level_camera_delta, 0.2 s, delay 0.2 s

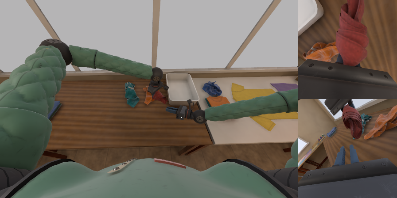R 135 610 375, -88 23 41, 47 40 79, 15. L 43 607 499, -1 100 0, -70 0 -71, 14. Base. Head 0 52. Camera 794, 0 79 61, 100 0 0

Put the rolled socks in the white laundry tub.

R500500500 L543492541500519500496 B500500500 E500499
